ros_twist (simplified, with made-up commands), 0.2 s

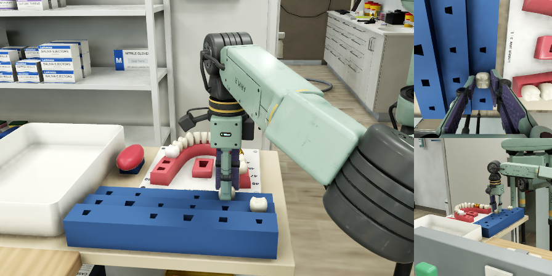R 553 -105 47, 0 1 -100, -26 -96 -1, 28. Base. Camera 684 503 402, -14 -91 -38, -99 16 -1

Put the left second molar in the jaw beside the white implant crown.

twist: {linear: {x: 0.001, y: -0.002, z: 0.050}, angular: {x: 0.00, y: 0.00, z: 0.00}}
gripper: {position: 0.021}
cmd_vel: {linear: {x: 0.000, y: 0.000}, angular: {z: 0.00}}
